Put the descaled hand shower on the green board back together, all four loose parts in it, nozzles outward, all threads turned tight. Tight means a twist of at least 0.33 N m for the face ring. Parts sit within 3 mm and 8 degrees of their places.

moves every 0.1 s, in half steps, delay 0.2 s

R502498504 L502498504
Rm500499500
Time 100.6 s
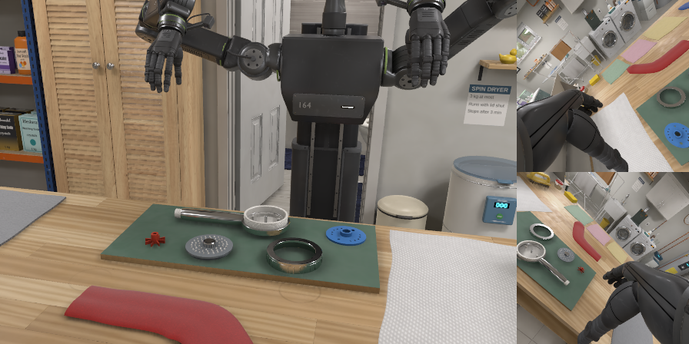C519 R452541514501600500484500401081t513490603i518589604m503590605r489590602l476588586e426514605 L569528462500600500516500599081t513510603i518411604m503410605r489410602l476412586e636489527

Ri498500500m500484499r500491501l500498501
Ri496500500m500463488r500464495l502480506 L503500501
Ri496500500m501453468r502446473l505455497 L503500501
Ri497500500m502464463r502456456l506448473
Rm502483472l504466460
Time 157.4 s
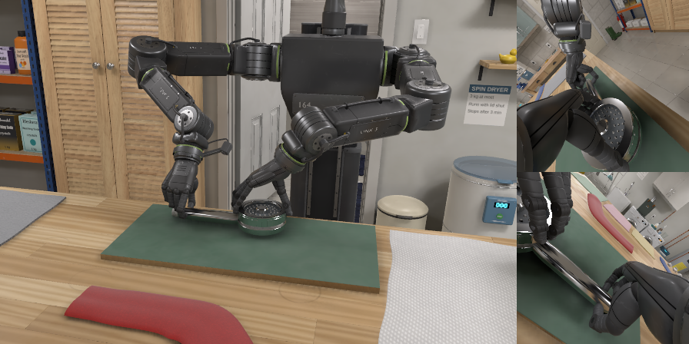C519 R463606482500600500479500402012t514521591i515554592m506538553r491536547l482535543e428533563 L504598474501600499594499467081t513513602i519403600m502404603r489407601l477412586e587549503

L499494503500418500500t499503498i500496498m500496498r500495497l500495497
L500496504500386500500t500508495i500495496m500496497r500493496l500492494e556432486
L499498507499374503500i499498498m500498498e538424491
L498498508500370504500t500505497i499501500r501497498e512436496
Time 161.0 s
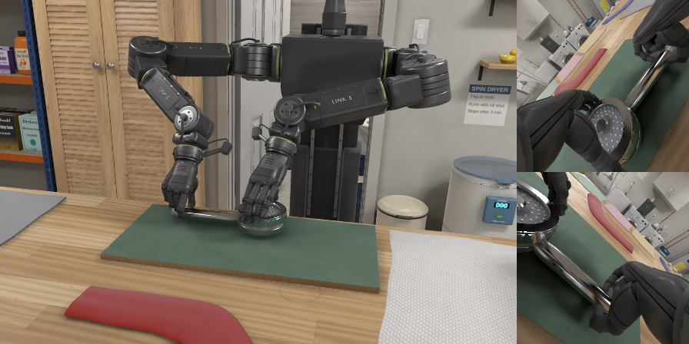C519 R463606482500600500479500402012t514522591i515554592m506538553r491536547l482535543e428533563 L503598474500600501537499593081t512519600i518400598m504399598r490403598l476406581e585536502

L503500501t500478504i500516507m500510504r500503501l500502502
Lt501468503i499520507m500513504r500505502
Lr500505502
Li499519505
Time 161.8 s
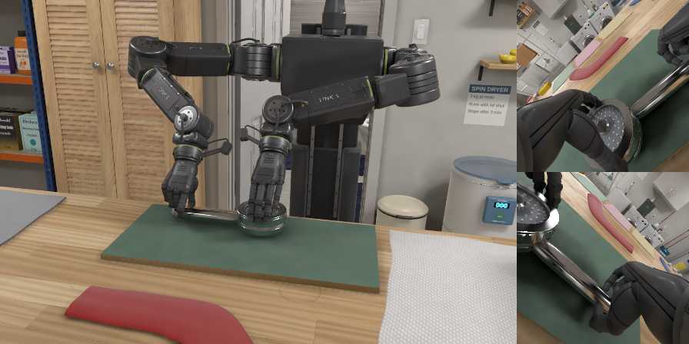C519 R463606482500600500479500402012t514522591i515554592m506538553r491536547l482535543e428533563 L502598474499600499524501597081t513510602i518405601m504404601r489408602l476412586e583536503

L505502504502590499500e555500489
L507502505502620499500t499470502
L507502505502636499500
L508502502501640502500
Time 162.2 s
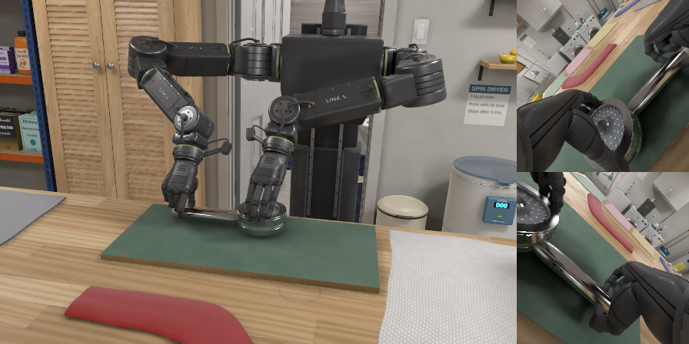C519 R463606482500600500479500402012t514522591i515554592m506538553r491536547l482535543e428532563 L503598474500600500552500586081t514510603i517404601m503404601r489408602l476412586e590535501

L507502501502638504500
L506502499500636504500
L505502497502638504500t499482502i500514505m501507502r502505501
L504502500502622504500t499491502i500506503m500503501r501502501
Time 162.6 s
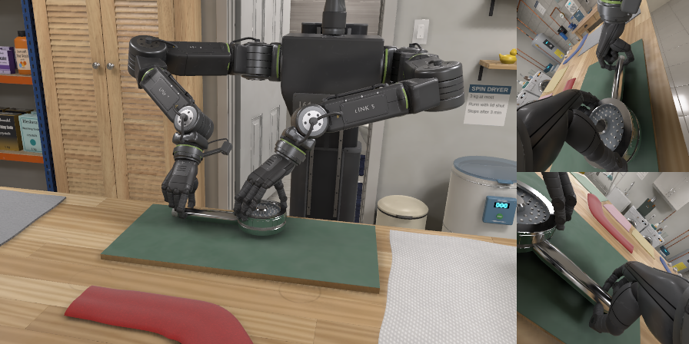C519 R463606482500600500479500402012t514522591i515554592m506538553r491536547l482535543e428532563 L504598474502600500596498527081t513509603i517403600m503403601r489407601l476412586e595541501

L502502504503588505500t499500500i499500500m499500500r499500500
Lt498501500i500500499m500499499r499499500l500499499
L502498504501514502500t499500500i500499498m500498498r500498499l500498498
L502494504500470500500t499500500i501498498m500497498r500497498
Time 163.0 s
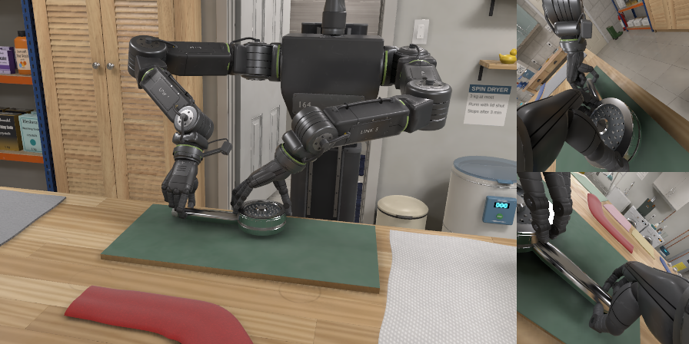C519 R463606482500600500479500402012t514522591i515554592m506538553r491536547l482535543e428532563 L504598474500600500595499468081t514512602i517402600m503403601r488407601l476412586e587549503

L501494502499422498500t499500500i500496498m500496498r500496497l500497498e554464487
L498496505500390500500t500507497i500492495m500491494r501493495l500492494
L499498507501374502500t501512493i500494496
L498498508500370504500t499509494i501498498m500496497e518446495
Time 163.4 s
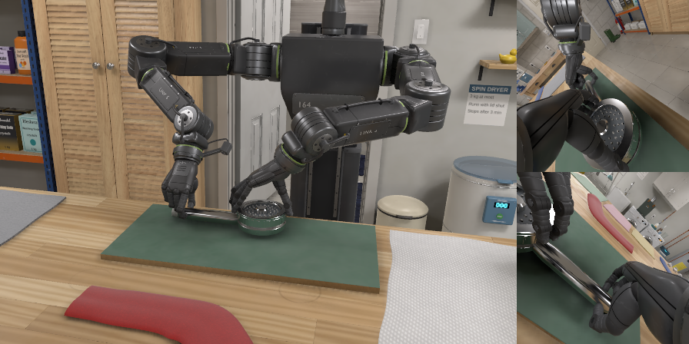C519 R463606482500600500479500402012t514522591i515554592m506538553r491536547l482535543e428533563 L504598473502600499599498487081t512514602i517399597m503399598r488404599l477412586e593545501

L497496506501364506500t499504497i501502501m500501501
L493496504498360505500t500499500i500504503m500503503
Rt501516491 L493494499497356506500i500504503m500504503e430480510
L495496498496370505500t501497502i500504503m500504503r500506504l499505504e422478515
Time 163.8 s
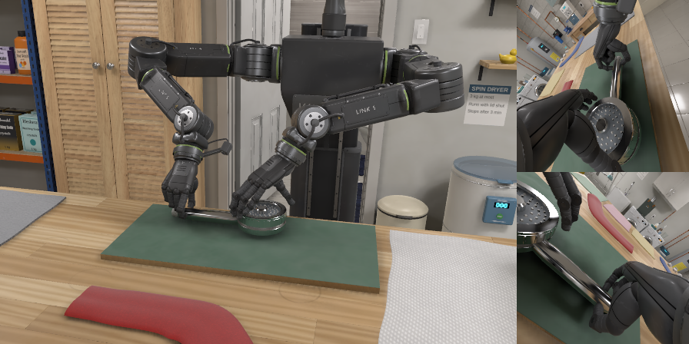C519 R463606482500600500479500402012t514522591i515554592m506538553r491536547l482535543e428533563 L504598474503600501583497556081t512523596i518396595m503394595r489398596l478407582e594537501

L496498497495404503500t500490505i500508505m500509505r500512507
Lt500488506i500512507m500512507r500509505
L503500501497480499500i500507504m500512507r500506503
L504502503500522500500t500498500i500502500m500498498r500500499l500497498
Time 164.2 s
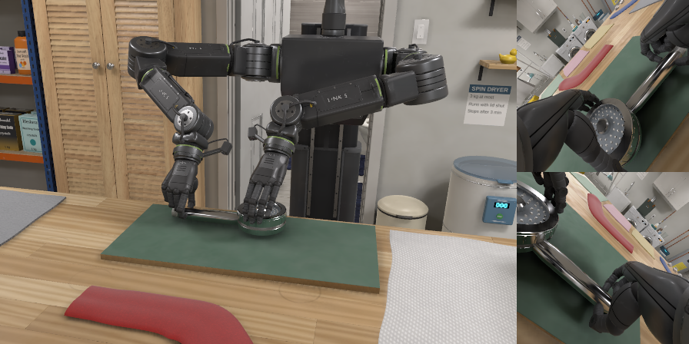C519 R463606482500600500479500402012t514522591i515554592m506538553r491536547l482535543e428533563 L502598474500600501532500595081t513517600i518402600m503401600r489406600l477412586e583534503

L507504505502568499500t500489502i499507501m500500497r500499499
L507504505502606499500t500477503i499514503m501503498e569504488
L509500504500628500500t500475504i499517505m501507501r500503501e567504489
L508498502501634502500t500476503i500521506m501511503l499500500e554518491
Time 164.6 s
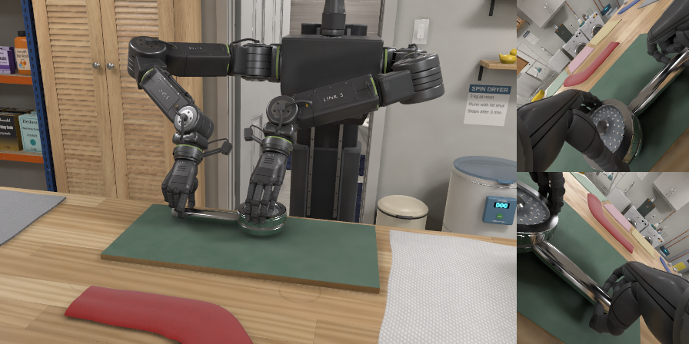C519 R463606482500600500479500402012t514522591i515554592m506538553r491536547l482535543e428533563 L503598474500600500546500589081t513511602i518404600m503404600r489407600l477411585e588534502

L507498501499634503500t499475503r501505501l499502501
L506500499500634504500t499474502i500523506m500512503
L507500496500636504500i500522506m500511503r501503501
L506500499503634505500t499481503i500515505m500507502r500502501
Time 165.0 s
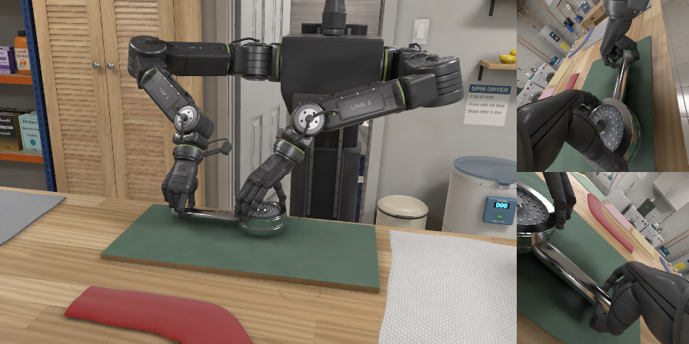C519 R463606482500600500479500402012t514522591i515554592m506538553r491536547l482535543e428532563 L504598474502600500593498536081t513510603i518405600m503405601r489408600l476413586e595539501

L504500500503606505500t499495501i500504501m500502500r500501500l500498499
L504500503503570505500t499501499i500500499m500500499r500499500
L502498504502530504500t499502499i500499499m500499499r500498499l500497498
L502494504501494502500t499502498i500498499m500498498r500498499l500497498
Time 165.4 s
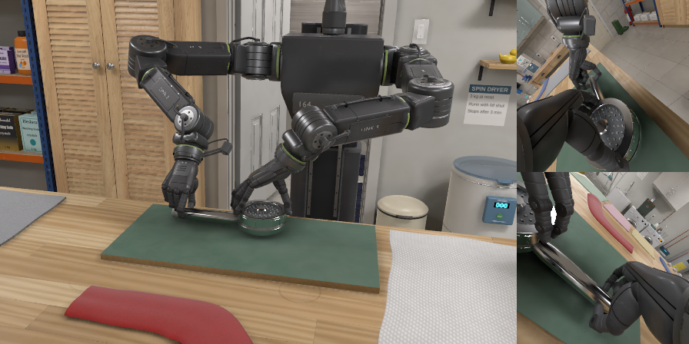C519 R463606482500600500479500402012t514522591i515554592m506538553r491536547l482535543e428532563 L504598473501600499596499471081t514511603i518403600m503404601r489407600l477414587e588548502

L500492504500444500500t499502499i500498499m500497498r500497498l500497498e544480490
L500494504500404500500t499503498i500497498m500496497r500496497e563452487
L498496505501382502500t497503499i500499499m500498499r500497498l500497498
L499498507500376504500t500505498m500500501r500497498l499495496e530430493
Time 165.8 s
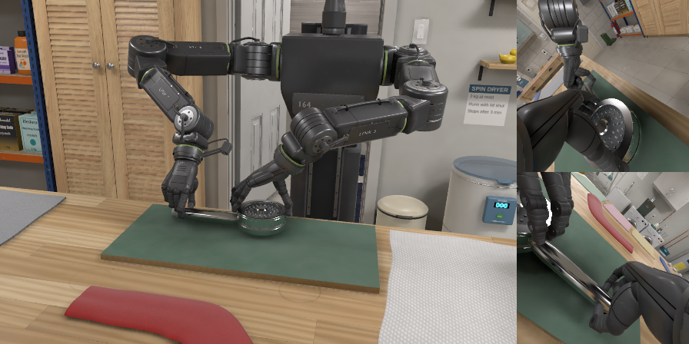C519 R463606482500600500479500402012t514522591i515554592m506538553r491536547l482535543e428533563 L504598473502600499598498480081t513513601i518401598m503401599r489405599l477412586e592545501

L498498508500372504500t499505498r500497498l499491493
L495498507500368504500m500500501
L495496503498364505500t499503498
L495494498497360504500t500501500m500501501r500499500l500499500
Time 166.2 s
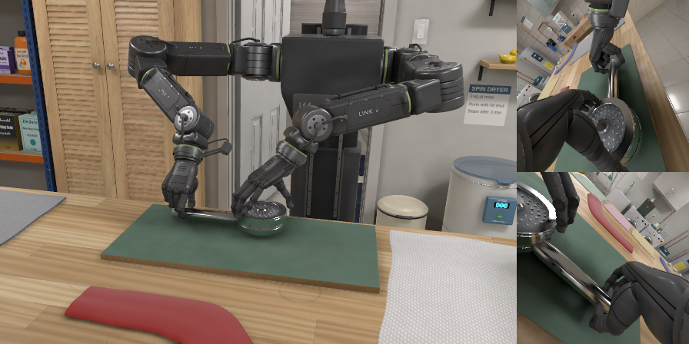C519 R463606482500600500479500402012t514522591i515554592m506538553r491536547l482535543e428533563 L504598474503600500589497546081t512519599i518400598m503400599r489401596l477407582e594535501

L496496497496382505500t501493504i500505504m500506504r500505504l500508506
L496498497495416503500t501489506i500510507m500511506r500510507
L500502500496452502500t501492504i500508505m500503502r500506504l500502502
L501502502499476498500t500495501i500502500m500501499l500499499
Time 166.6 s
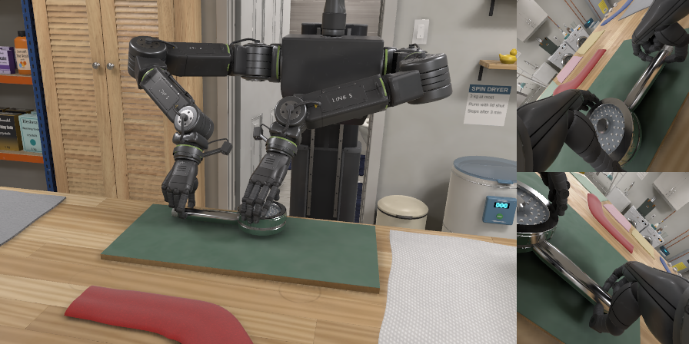C519 R463606482500600500479500402012t514522591i515554592m506538553r491536547l482535543e428533563 L503598474500600501538499592081t512518600i518402599m503403601r489402598l476408583e585534502

Lt501485503i499506501m500503499
Lt501475503i499511502m500507500
L503500501500498500500t502473503i499514503m500509501
Lm500510502
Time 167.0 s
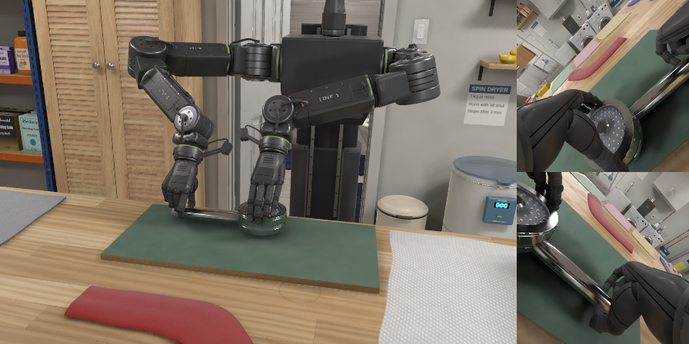C519 R463606482500600500479500402012t514522591i515554592m506538553r491536547l482535543e428533563 L502598474500600500525500597081t512511602i518404600m503404601r489406600l477412585e582535503

Lt501472502i499518505m500513503r500504502l499500500
hold
Lm500513503
L503500501500502500500i499518505r501506502
L503500501500508500500
L503500501500526500500
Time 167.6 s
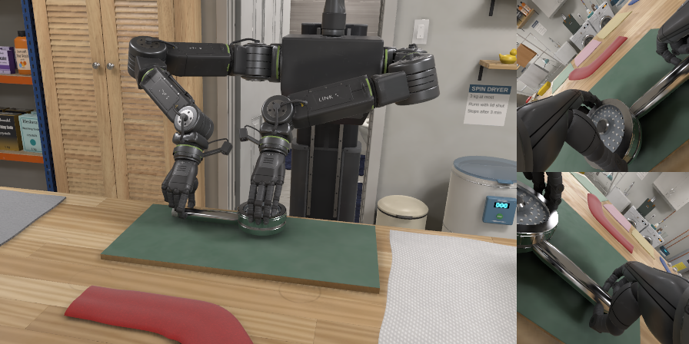C519 R463606482500600500479500402012t514522591i515555592m506538553r491536547l482535543e428533563 L502598474500600500524500597081t512510603i518405600m503405602r489408601l476413586e582535503

L504502503500564500500t499478502i499515504m500510502r501505501e543496491
L505502504500602500500t497485502i500512504m500508502r501503501
L506502503500626500500t496489501i500510504m501507502
L508502502501636502500t496492501i501509503m501509502r502502500
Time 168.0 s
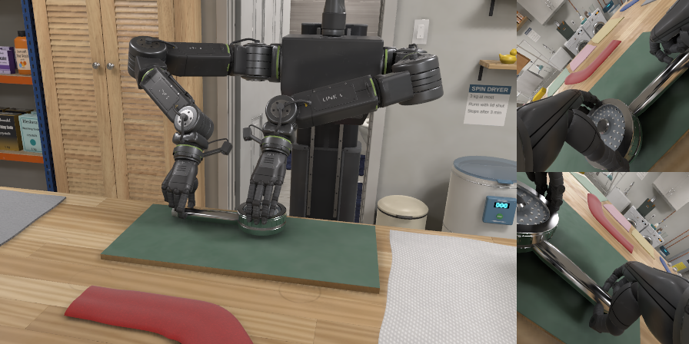C519 R463606482500600500479500402012t514522591i515554592m506538553r491536547l482535543e428533563 L503598474501600500543499590081t514510603i517404600m503404602r489408602l476413586e588534502

L507502501500636504500t496494500i501509503m501509502
L506502499500634504500t497498500i501508503m501506502
L506502499500636504500t498499500i500507503r501501500
L506500499500636504500i500505503m500504502
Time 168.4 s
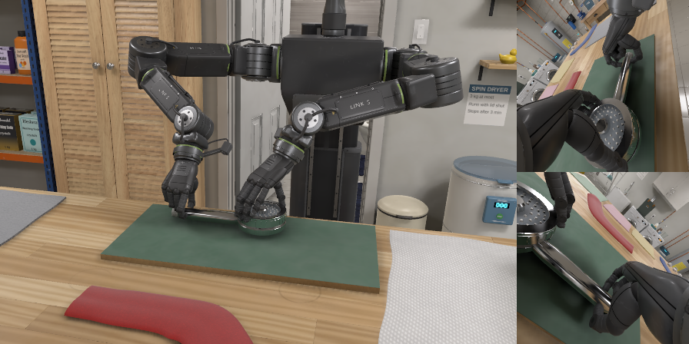C519 R463606482500600500479500402012t514522591i515554592m506538553r491536547l482535543e428533563 L504598474502600501592497539081t512510603i518404600m503404602r489407601l476413586e595539501

L505500502501612506500t499498501i500502501m500501501l500499500
L504500503503578505500t500499500i500499499m500499499r500499500
L505500504502536504500i500499499m500498499r500498499
L503496505501502502500t500501499i500498498m500498498r500497499l500499499e497494499
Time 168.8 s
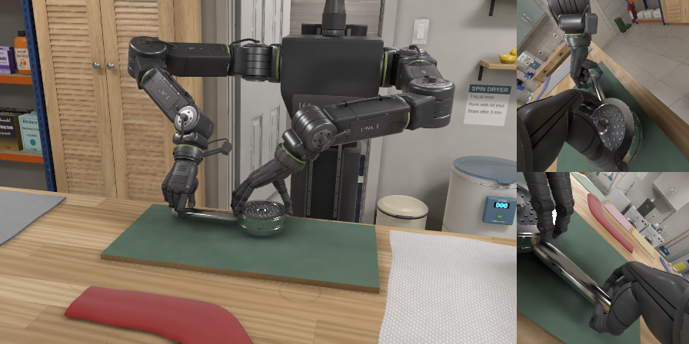C519 R463606482500600500479500402012t514522591i515554592m506538553r491536547l482535543e428533563 L504598473501600499596499473081t512512602i518403600m504404603r490407601l476413586e588548502

L500494504500454500500t500502499i500497498m500497498r500497498l500498499e534478491
L499494503500412500500t499504498i500496497m500496497r500496497l500496497
L500496504500384500500t500503498i500498498m500497498
L499498507500376504500t499505498i499500500m500499499r500495497l500496497
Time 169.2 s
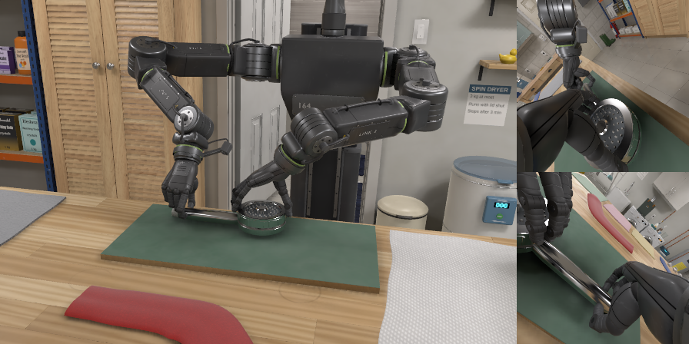C519 R463606482500600500479500402012t514522591i515554592m506538553r491536547l482535543e428533563 L504598474501600499597499477081t512514601i518401598m504401600r490404599l476411585e591546501

L498496508500374504500t499505498l500494495e505442497
L495496507501370506500t499504498
L493496504500364504500
L493496499497360504500t500501499
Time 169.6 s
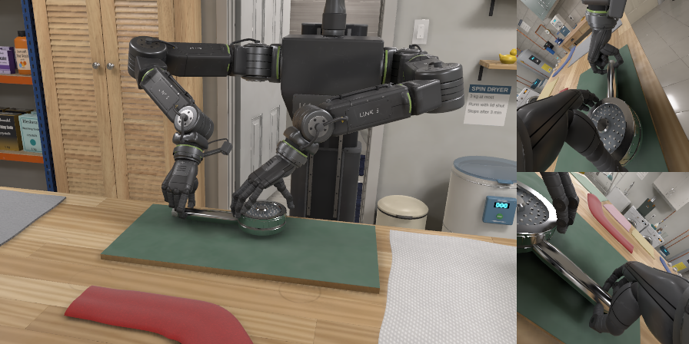C519 R463606482500600500479500402012t514522591i515554592m506538553r491536547l482535543e428533563 L504598474503600500590497543081t511519599i518400597m504399599r490399596l477407582e595536501

L494496497495376503500t502493504i500505504m500506504r500507504l499506504e423498514
L496498497495408503500t502489506i500510507m500512507r500512506
L500500500t502492505i500509506m500507504r500506503l499502501
L503500501498484501500t501495501i500503501m500501499r500503502
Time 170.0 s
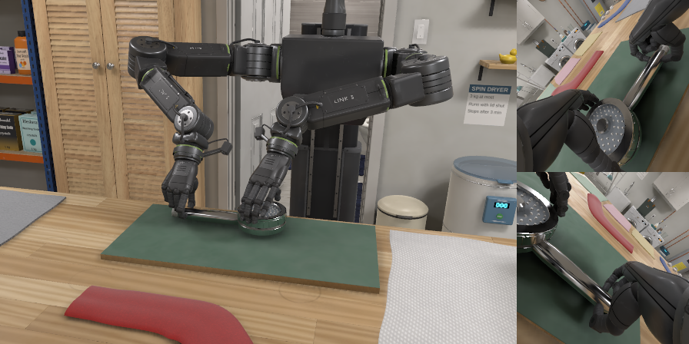C519 R463606482500600500479500402012t514522591i515554592m506538553r491536547l482535543e428533563 L503598474500600501541499591081t512518599i517401599m504402601r490402598l477411585e585535502

L506502503499526498500t501486502i499507501m499503498
L507504505502572499500t500478503i499510502m499505499e547498491
L507502505502610499500t499475503i500514503m500507501e564498489
L508500502500632500500t498475503i500516504m501509502r500501500
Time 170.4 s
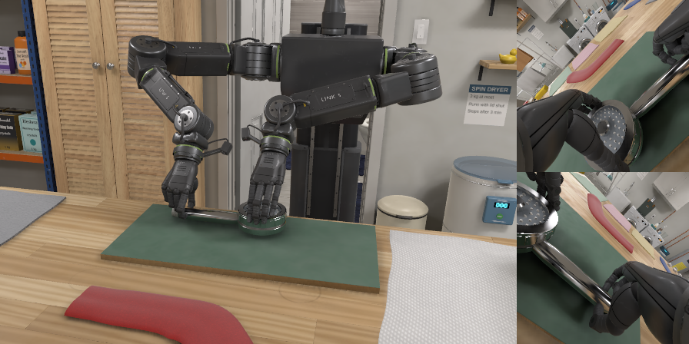C519 R463606482500600500479500402012t514522591i515554592m506538553r491536547l482535543e428533563 L502598474500600500535500594081t514511602i518404601m503405601r490407601l477413586e586535502

L507500501501638502500t498473502i500519505m501513503r500507502l500499499
L508500498500636504500t498473502
L508500498500636504500i499519505r501506502l500499500
L507500496500638504500t498473502m502514503
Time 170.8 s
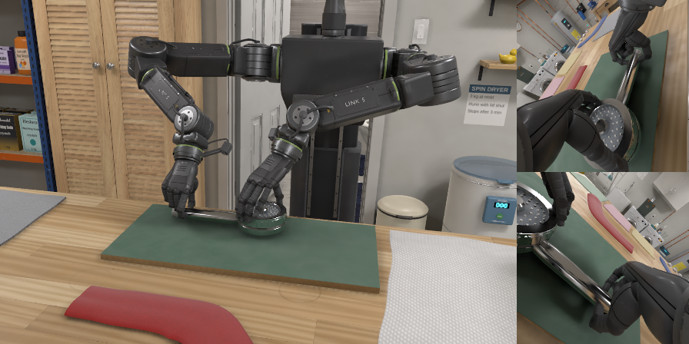C519 R463606482500600500479500402012t514522591i515554592m506538553r491536547l482535543e428533563 L503598475503600501587497549081t513509603i518404600m503404601r489407601l477413586e595537501

L505500497501630506500t498484502i499511504m501508502r501503501l500499500
L504500500504600507500t499497500i500502501m500501500r500501500l500501501
L504500503503560505500t499501499i500499499m499499499r499499499l500501501
L502496504502522504500t498502499i500499499m500499499r500498499l500499500
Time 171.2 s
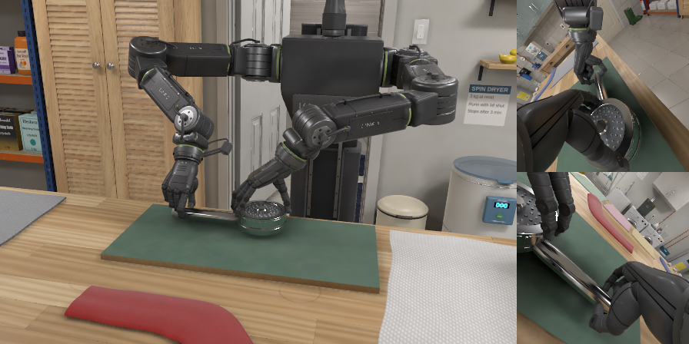C519 R463606482500600500479500402012t514522591i515554592m506538553r491536547l482535543e428533563 L504598474502600499598498480081t515510603i518404600m503404602r489407601l477412586e589548502

L500494504501484502500t498502499i500499499m500498499r500498499l500498499e512490496
L500494504500436500500t498502499i500498498m500497498r500497498l500498498
L500496504500398500500t498504498i500496498m500497498r500496498l500497498
L498496505501378502500t498503498i500498499m500499499r500497498
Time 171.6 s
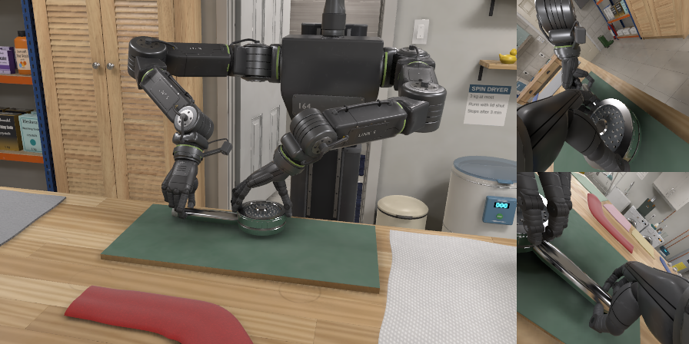C519 R463606482500600500479500402012t514522591i515554592m506538553r491536547l482535543e428533563 L504598474501600500595499470081t514512602i518402599m503402600r489405600l477412586e590547502

L498496508500370504500t500504498i500500501r500497498l500497498e524440494
L496496509500366504500t499505498i500501501r500497498l500493495
L494496506500362504500m501500500l500493495
L494496501498358505500t499504498m501499500e441478509
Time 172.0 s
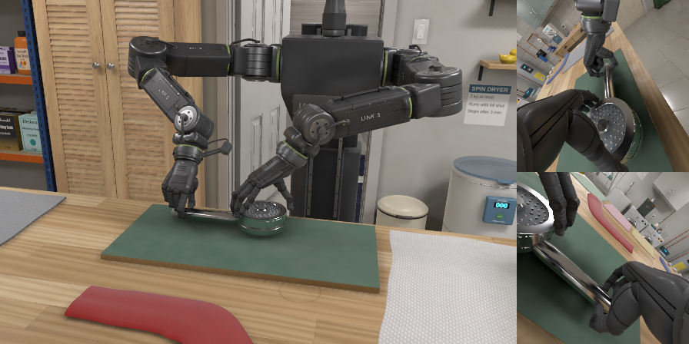C519 R463606482500600500479500402012t514522591i515554592m506538553r491536547l482535543e428533563 L504598474503600500594497535081t512516599i518400598m503400599r489401597l477411585e595537501

L495496498496362505500t501498501i499505503r501504502l499506504e422478515
L496496497495394503500t501494503i499511506r501510506
L499500498494430501500t501489506i499501501r500511506l499504503
L502502499496462500500t501494502i499504501m500503501r500503502l500499499
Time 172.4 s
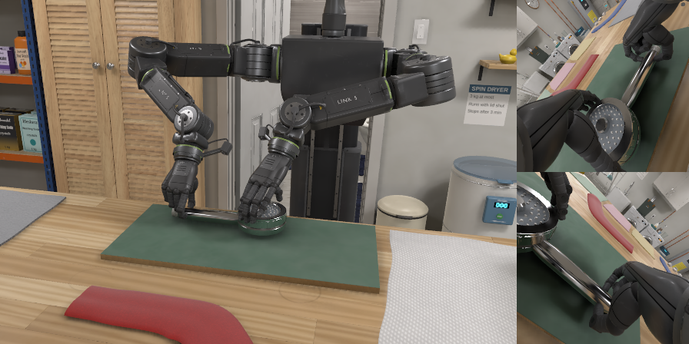C519 R463606482500600500479500402012t514522591i515554592m506538553r491536547l482535543e428533563 L503598474501600502545498589081t512519599i518402599m504399599r489401597l477408583e586534502

Lt501486503i499509502m500506502r500501500
Lt501475503i499516504m500509502r500499499
Lt501473503i499516504r500502500
Lt501473503i498519505m500508502r500505502l500501501
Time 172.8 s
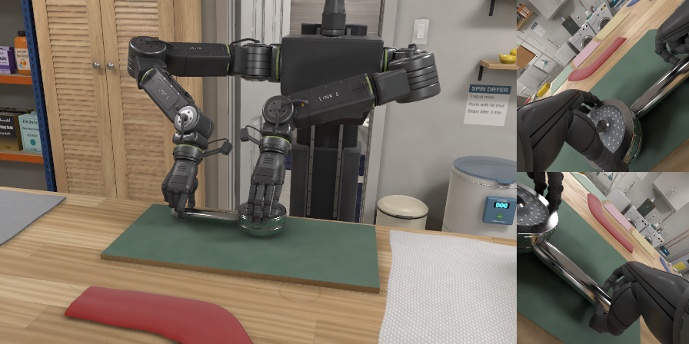C519 R463606482500600500479500402012t514522591i515554592m506538553r491536547l482535543e428533563 L502598474500600500525500597081t513511602i519405600m504403600r489407601l476410584e582534503

Lt501472503l500502502
L503498501500502500500r501504501
L503500501502508499500i498519505m500507502r501505501
L504500503502524499500t500472502
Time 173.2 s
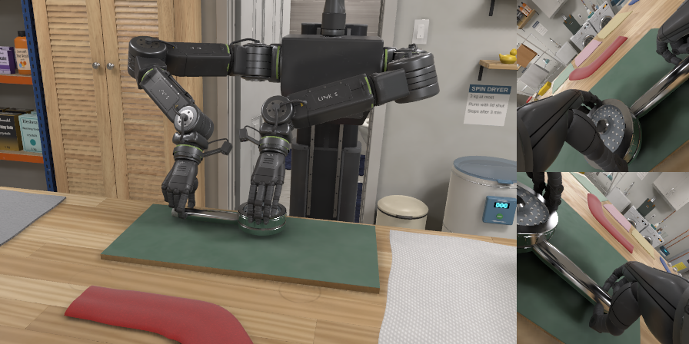C519 R463606482500600500479500402012t514522591i515554592m506538553r491536547l482535543e428533563 L502598474500600499524501597081t513510602i519406601m503405601r489408601l476410585e582534503

L504500503503560501500e543496491
L505500504501598502500t498472502r501503501
L506500503501624502500
L508500502501634502500
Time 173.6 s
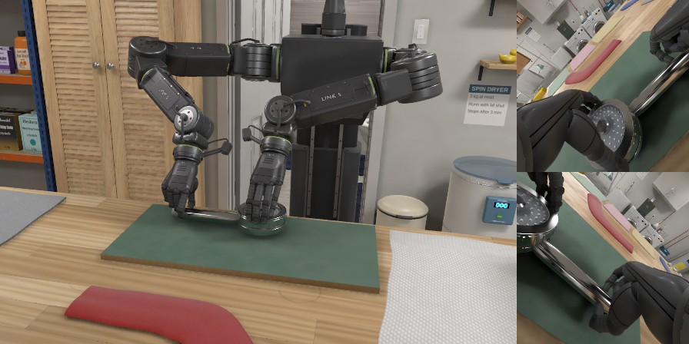C519 R463606482500600500479500402012t514522591i515554592m506538553r491536547l482535543e428533563 L503598474501600500542499591081t514510603i518405601m503405601r489408601l476412585e587533502

L507502501499634503500t497481502i499516505m502506502r502504501
L506502499500630504500t497487501i499513504m502505501
L505500497500632504500t497491501i499512504m502505501r502504501
L505500497500636504500t497494501i499510504m501504501r502503501
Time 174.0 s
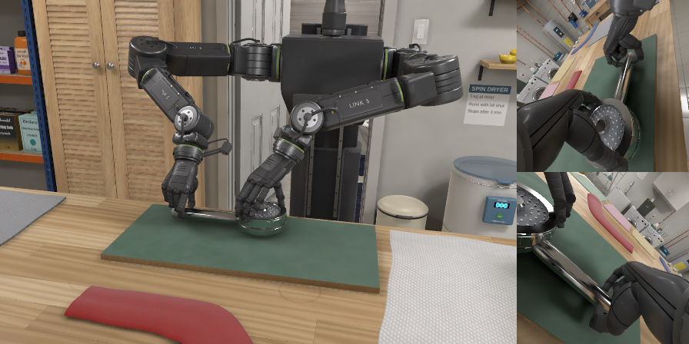C519 R463606482500600500479500402012t514522591i515554592m506538553r491536547l482535543e428533563 L504598474502600501591498541081t513509603i518404600m503403601r489407600l476412585e595538501

Rt500516492 L504502500501616506500t498497501i499505502m500502501r500501500
L504502503503584505500t500499500i499500500m499500500r499500500
L504498503502544504500t500499501i500498499m500498499r499498499l500499499
L502494504501510502500t500500501i500498498m500497498r500497499l500498498
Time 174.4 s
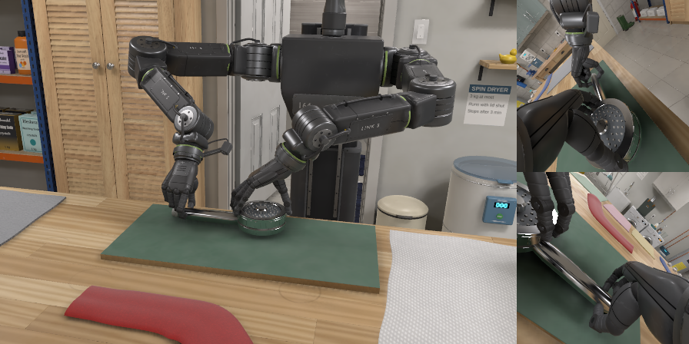C519 R463606482500600500479500402012t514522591i515554592m506538553r491536547l482535543e428533563 L504598474501600499597499475081t513512602i518404601m503404601r489407600l476412585e589548502

L500494504500464500500t499500500i500498498m500497498r500497498l500497498e528480492
L500496504500418500500t500502499i500496497m500496497r500496497
L498496505500388500500t500509495i500491494m500491494r501493495l500493495
L499496507501376502500t500512493i500494496m500493495
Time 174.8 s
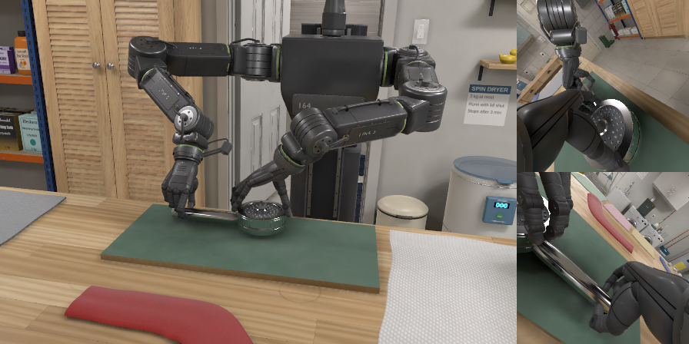C519 R463606482500600500479500402012t514522591i515554592m506538553r491536547l482535543e428533563 L504598474501600500597499474081t512513602i518402598m503400599r488404599l477411585e591546502

L498498508500374504500t499508495i500498499m500497498r501497498e516452496
L498498508500368504500t500502498i500503502m500502501l500496497e493488499
L495496503498362505500i500504503m500504503r500501501e465504503
L493494499496356505500i499504502m500504503e437500509
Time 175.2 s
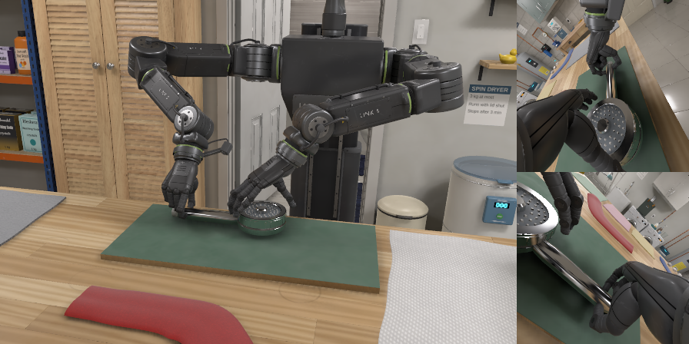C519 R463606482500600500479500402012t514522591i515554592m506538553r491536547l482535543e428533563 L504598474503600500592497540081t512523596i518395595m503394594r490398595l477405581e595537501

L494494497496370505500t500496502i499505503m500503503r500504503l499505504e423486514
L495496498495404503500t500490506i500510506m500508506r500509506l500509507
L499500498496444502500t500489506i500511507m500512507r500512506
L502500499497480499500i500507504m500512506r500505503
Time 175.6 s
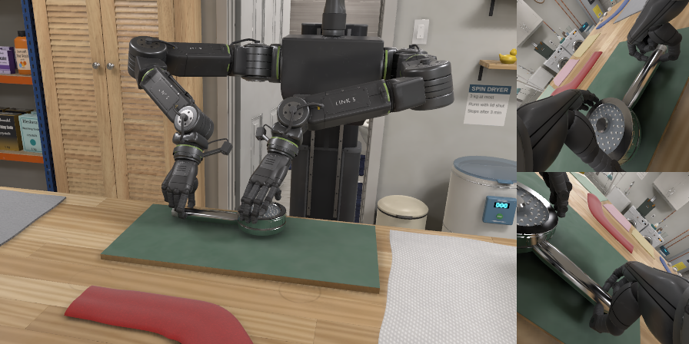C519 R463606482500600500479500402012t514522591i515554592m506538553r491536547l482535543e428533563 L503598474500600501542498591081t513521598i517401598m503398598r490401597l477406582e586536502

L505502502499518498500t500495502i499500499m500501500r500504502
L506502503500562500500t500486504i499508502m500501499r500501500e543502491
L507504505502596499500t499473505i499514504m500504500r500503501
L507502505502616499500t499463503i499520505m501510501r501505501
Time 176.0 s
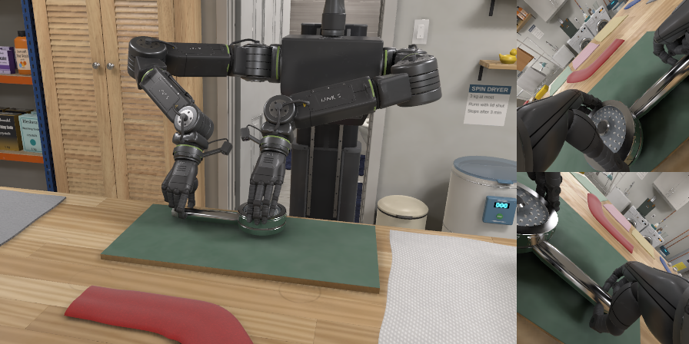C519 R463606482500600500479500402012t514522591i515554592m506538553r491536547l482535543e428533563 L502598474500600499534500594081t514513602i518405602m503405603r489408601l477412586e586536502

L509504504502624499500i499520505
L508504502501628502500t498464503i499521505m501511502
L509504500501628502500t498465503i499521505
L508504498499628503500i499522505
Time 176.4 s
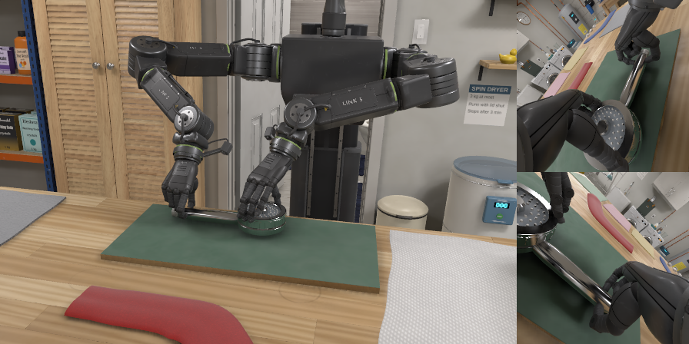C519 R463606482500600500479500402012t513522591i515554592m506538553r491536547l482535543e428533563 L503598474502600500582498557081t513510603i518405602m503405602r489408601l477412586e595537501

L508506498500614504500t499481504i499511504m501506502r501503501
L506506499502586504500t500498501i499500500m499500500r499500500
L504504500502552504500t500500499i499498499m500498499r500499499l500499500
L505500502501518502500t500500499i500497499m500498498r500498499l500498499e489504501
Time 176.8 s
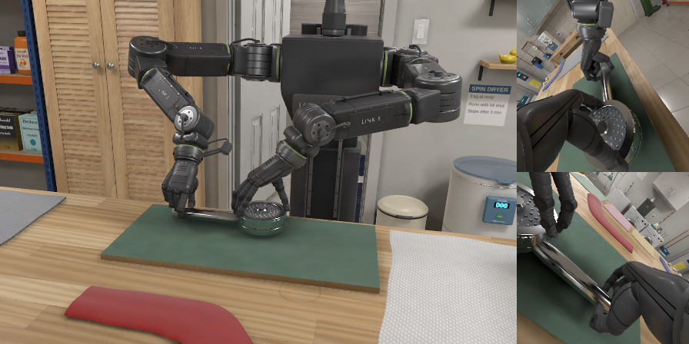C519 R463606482500600500479500402012t514522591i515554592m506538553r491536547l482535543e428533563 L504598474501600499600499496081t513511603i519406602m503405602r489408601l477412586e593547501

L504498503500482500500t499500499i500497498m500497498r500497498l500497498
L501496502500438500500t499502499i500497498m500497498r500496498l500496497
L497496504500406500500t499508495i500491493m500493495r500493496l500491493
L497496504501386502500t498508496i500495496m501495497r501494496e509422495
